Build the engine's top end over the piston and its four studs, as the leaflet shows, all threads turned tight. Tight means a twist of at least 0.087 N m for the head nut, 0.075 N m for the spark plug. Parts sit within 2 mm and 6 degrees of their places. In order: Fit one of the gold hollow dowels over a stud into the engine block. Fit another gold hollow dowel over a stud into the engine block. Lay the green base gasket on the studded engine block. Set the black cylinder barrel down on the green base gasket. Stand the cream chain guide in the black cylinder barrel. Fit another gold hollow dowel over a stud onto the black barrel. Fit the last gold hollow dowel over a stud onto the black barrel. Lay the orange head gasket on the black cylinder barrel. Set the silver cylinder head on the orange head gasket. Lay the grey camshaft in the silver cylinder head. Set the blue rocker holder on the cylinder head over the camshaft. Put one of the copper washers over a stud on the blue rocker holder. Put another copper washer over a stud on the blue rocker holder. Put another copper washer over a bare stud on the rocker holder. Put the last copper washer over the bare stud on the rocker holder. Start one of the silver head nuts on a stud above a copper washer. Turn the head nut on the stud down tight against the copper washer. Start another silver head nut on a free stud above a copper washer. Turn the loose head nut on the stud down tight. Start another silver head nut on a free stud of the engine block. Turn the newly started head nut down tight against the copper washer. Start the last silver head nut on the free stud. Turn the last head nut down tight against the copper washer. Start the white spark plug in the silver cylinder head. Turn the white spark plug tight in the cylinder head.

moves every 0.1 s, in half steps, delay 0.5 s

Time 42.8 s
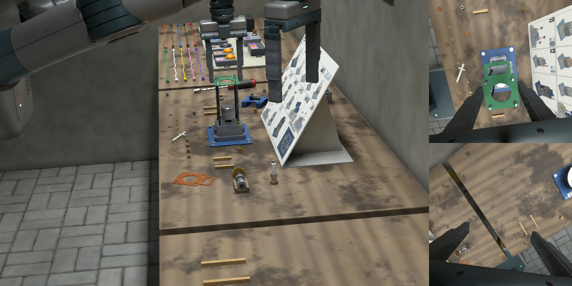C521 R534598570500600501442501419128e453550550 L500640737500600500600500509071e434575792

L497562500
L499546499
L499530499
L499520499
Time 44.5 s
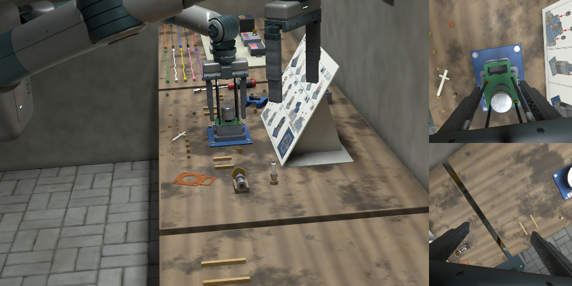C521 R534598570500600501442500419128e453550550 L500668737500600500600500509081e435588792

L497386500
L497374500
L497374500
L497382500e504444487
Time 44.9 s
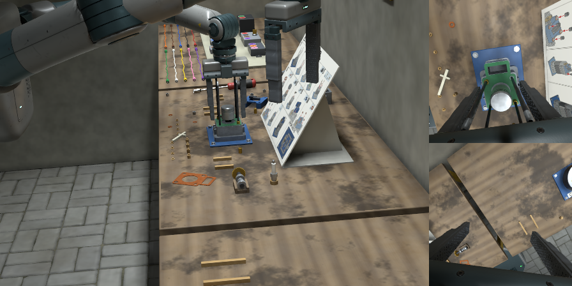C521 R534598571500600501442500419128e453550550 L500666737500600500600500509080e435587792

L497398500e501446487
L497418500e504458487
L497440500
L497460500
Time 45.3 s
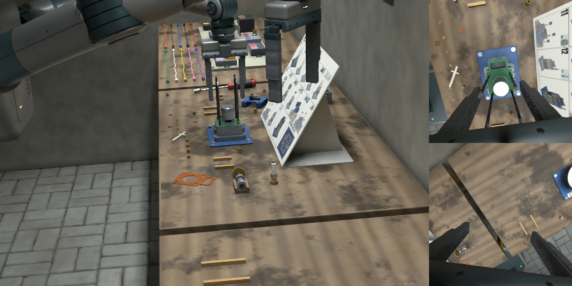C521 R534598571500600501442500419128e453550550 L500649737500600500600500509080e434580792

L499476499
L497488500
L497494500
hold
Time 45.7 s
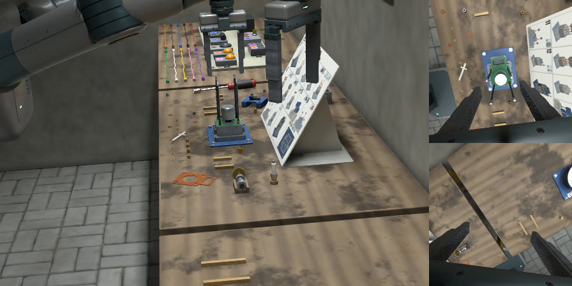C521 R534598570500600501442500419128e453550550 L500632737500600500600500509080e434571791

hold
hold
B500502498
B500510492
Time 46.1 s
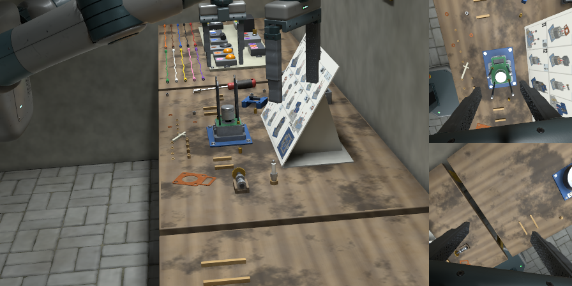C521 R534598571500600501442500419128e453550550 L500627737500600500600500509080e434568791

B500521482
B501532473
B501542465
B502550458
B502557452
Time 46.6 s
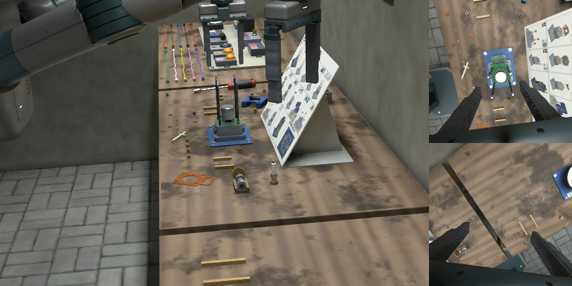C521 R534598570500600501441501419128e453550550 L500626737500600500600500508080e434568791

B503562447
B503566444
B503568442
B503568442
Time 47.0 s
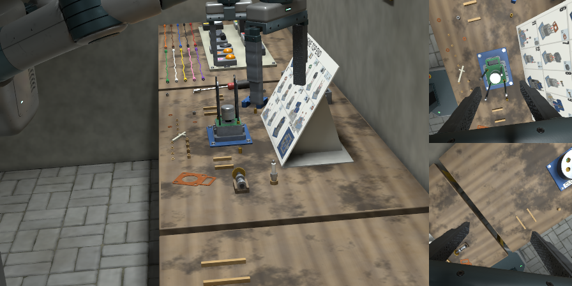C521 R525598569500600501435501424128e444550555 L506626738500600500600500500080e443568796

B503566444
B503563447
B503557451
B502550457
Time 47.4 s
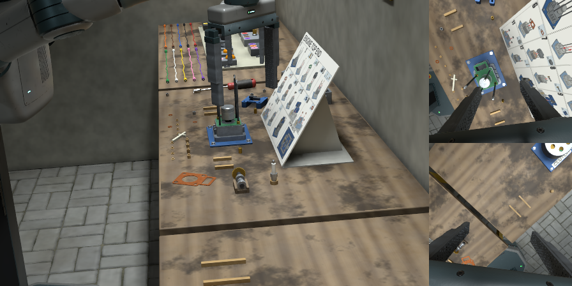C521 R508598568500600501423501436128e427550567 L517626738500600500599500484080e463568805

B501541465
B500532473
B500522481
B500511490
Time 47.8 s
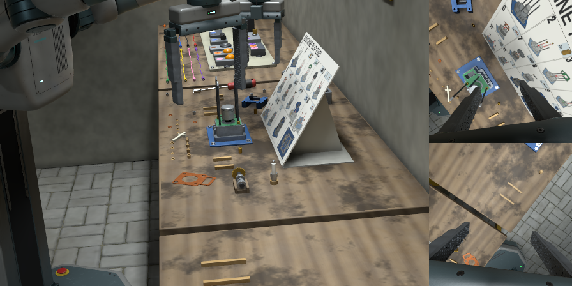C521 R492598571500600501414501449128e411550582 L528626737500600500595500468080e486568812

hold
hold
hold
hold
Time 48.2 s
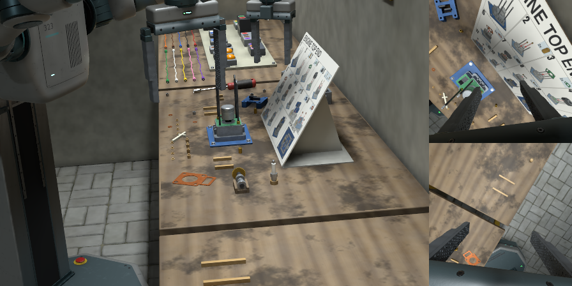C521 R482597573500600501409500458128e402550594 L534627735500600500591500459080e501568814

hold
hold
hold
hold
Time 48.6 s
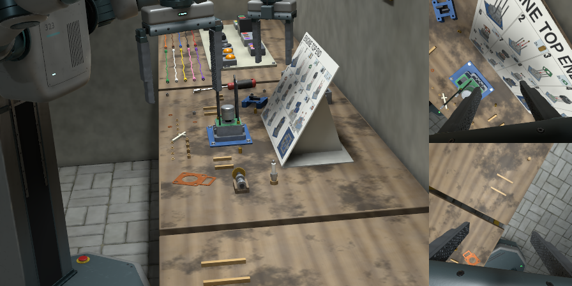C521 R481598573500600501409501459128e401550596 L534626734500600500591500458080e504568814

L492484517500494500500
L488470540500486500500
L481464580500474500500
L476472616500466500500
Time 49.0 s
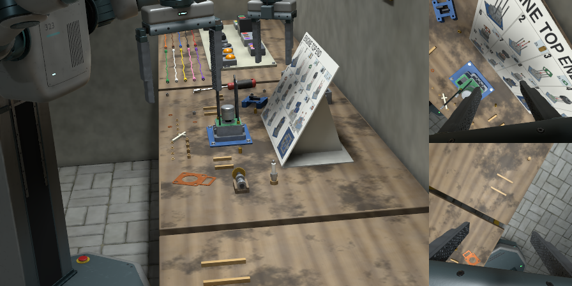C521 R481598573500600501409500459128e401550596 L535626735500600500591500458080e504568814

L477484644500458500500
L483494655500456500500
L492500658500454500500e441518622
L499506659500454500500
L507512658501454501500
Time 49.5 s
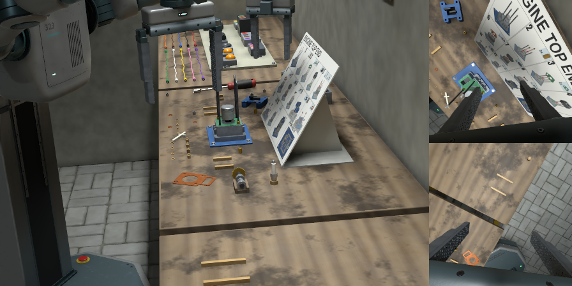C521 R481598573500600501409501459128e401550596 L534624738500600500593500462080e502567819

L513516658501454501500
L523520656501454501500
L530524654501454501524
L538528651500454500500
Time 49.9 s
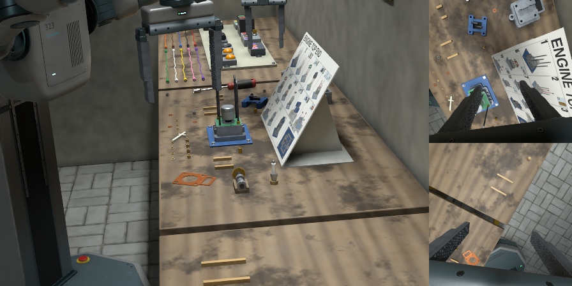C521 R481598573500600501409501459128e401550596 L531621764501600500599499488080e494569840

L544532648501454499500e458522546
L551538646501454499500e465514536
L558542642501454499500e481514521
L563548636501454499500e491514510
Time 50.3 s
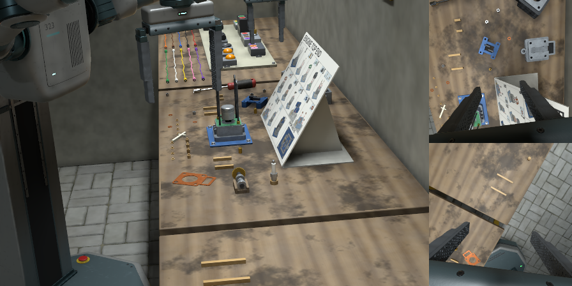C521 R481598573500600501409500459128e401550596 L534624791500600500599500515080e483574857

L570554628503454500500
L574566621503454500500
L575576611501456499500
L567586590503458497500
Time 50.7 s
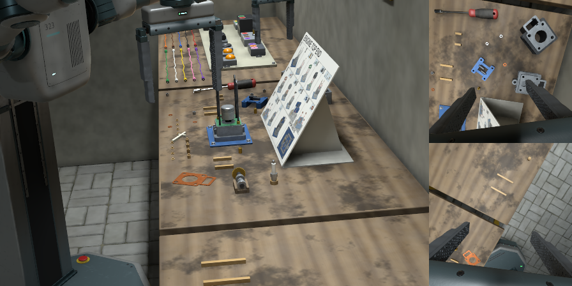C521 R481598573500600501409500459128e401550596 L542630816500600499591501540104e475579867

L554590568503462497500
L534586539503472497500
L518574516503482497500
L506554503
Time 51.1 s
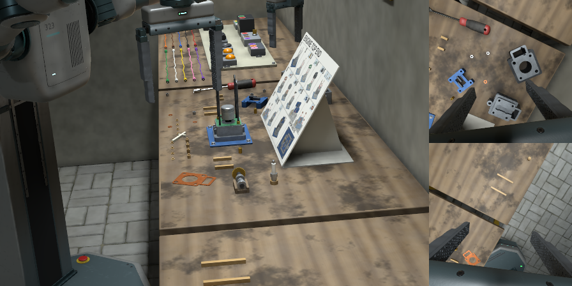C521 R481598573500600501409500459128e401550596 L552637835499600499579501561104e474581868

L500534500
L499516499
hold
hold
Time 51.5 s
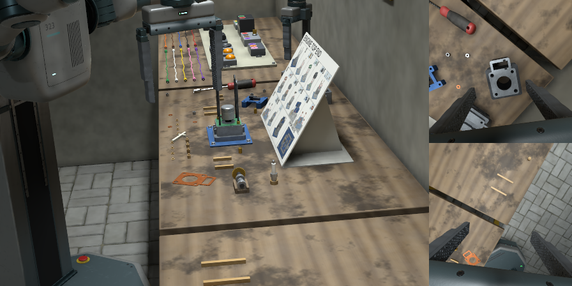C521 R481598573500600501409500459128e401550596 L563654851499600499561501579104e479585864

hold
hold
hold
L497496497
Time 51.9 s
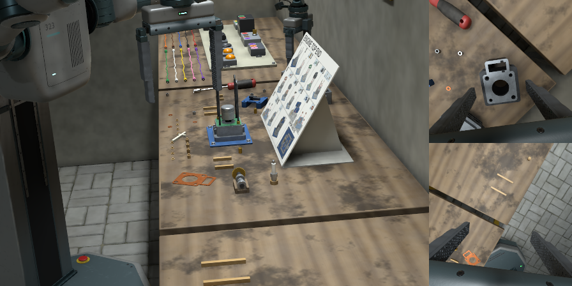C521 R481598573500600501409500459128e401550596 L564662852500600500558500581104e480587863

L496494496
hold
L497496497
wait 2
L499516499
L499534499
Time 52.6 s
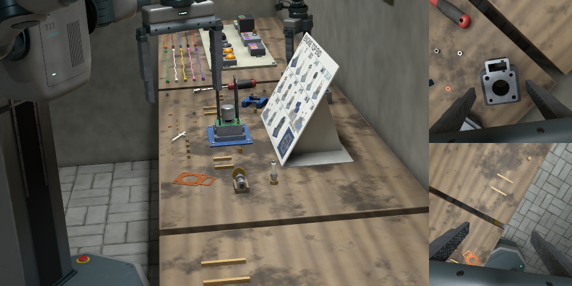C521 R481598573500600501409500459128e401550596 L564662851500600500558500581104e480587863

L497546500
L497546500
L497540500
L497532500
L499520499
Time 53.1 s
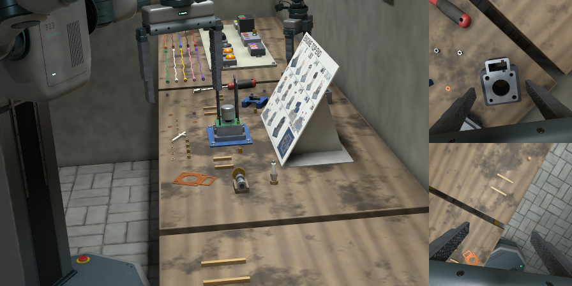C521 R481598573500600501409500459128e401550596 L564663851500600500558500581104e480588863

L497512497
hold
hold
hold
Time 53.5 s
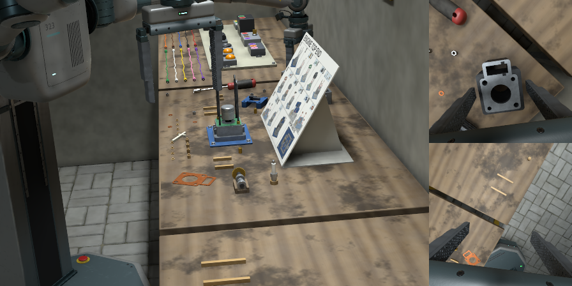C521 R481598573500600501409500459128e401550596 L564671851500600500558500581104e480590862

L497498500500500500460
L497498500500500500460
L499496499500500500460
L499496499500500500490
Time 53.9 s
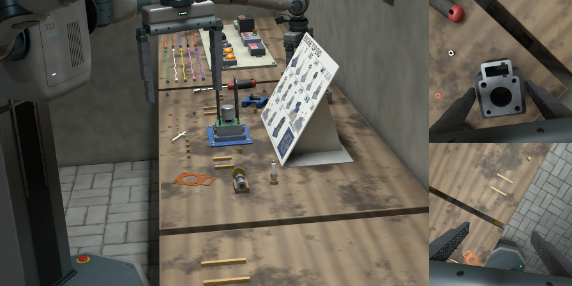C521 R481598573500600501409500459128e401550596 L564674851500600500558500581104e481591862

L499496499500500500490
L499496499500500500490
hold
hold
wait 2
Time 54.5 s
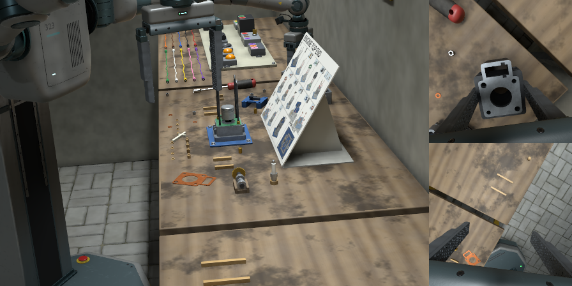C521 R481598573500600501409500459128e401550596 L564674851500600500558500581087e481591862

L497488500
L496476499
L494454497500502500500
L490428493499506499500
L475404483500512497500e482466516
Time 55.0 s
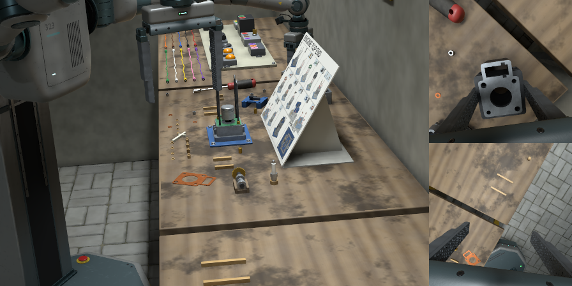C521 R481598573500600501409500459128e401550596 L564674851500600500558500581087e481591862

L459386474500516497500
L439382458500518500500
L422386443499520501500
L410398429499524501500
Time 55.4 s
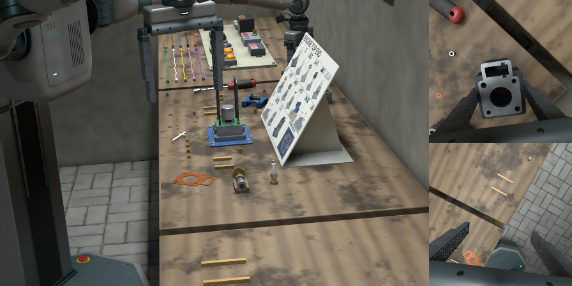C521 R482598574500600501409500459128e401550596 L564671851499600500559500581087e480591862

L404408418500524500500
L402418408500524500500
L403426401500524500500
L406432395497524500500
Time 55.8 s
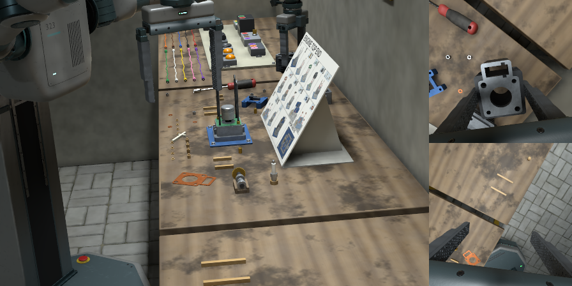C521 R481598573500600501409500459128e400550595 L558655847500600500566500575087e475586867

L407436391499524501500
L411442387499524501500
L415444382500524500500e525478479
L419450378500524500500e535474470
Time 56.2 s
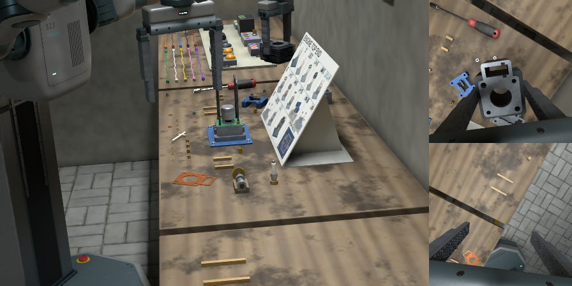C521 R481598573500600501409500459128e401550596 L542642834500600501575499566087e468584874

L422452372500524500500e545466460
L427456369499524501500e554464449
L433460366499526501500e562460438
L438464363499526501500e570458423
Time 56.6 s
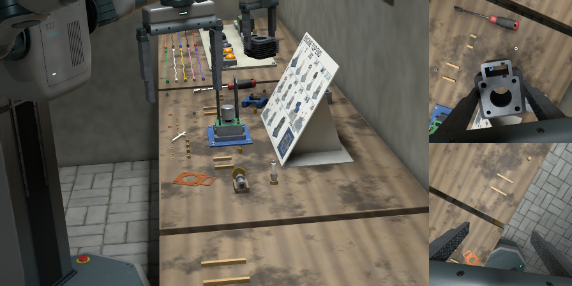C521 R481598573500600501409500459128e401550596 L529634819500600500583500556087e467583875

L444466360500524500500e575456412
L449470357500524500500e578460403
L454474355500524500500e577458392
L461478353497524500500e574460380
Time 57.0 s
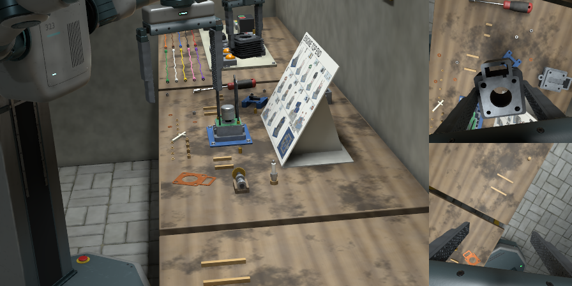C521 R481598573500600501409500459128e401550596 L515627796500600500590500543087e473579869

L466482353497524500500e570464372
L474488360500522500500e563468374
L481496372500520500500e554474379
L488502394500516500500e542486400
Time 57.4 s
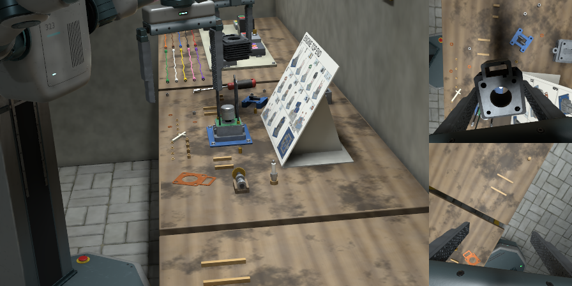C521 R481598573500600501409500459128e401550596 L506623774500600501595500530087e484572856

L493506418497514500500e530496422
L496506448e520504448
L497506470499506499500e513506468
Le506502481
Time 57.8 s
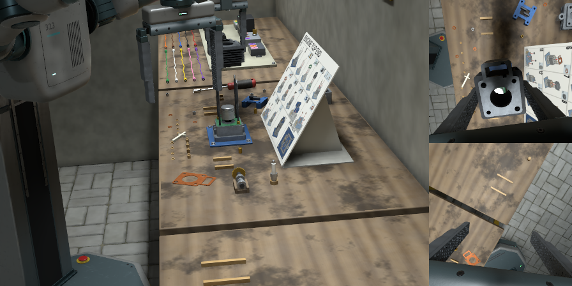C521 R481598573500600501409500459128e401550596 L501622750500600501599500517087e495566837

L498496496500502500500
hold
L497490500
hold
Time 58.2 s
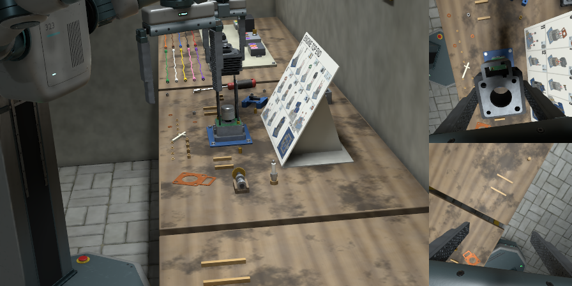C521 R481598573500600501409500459128e400550596 L500624737500600500600500509087e500564823

hold
hold
hold
L497490503
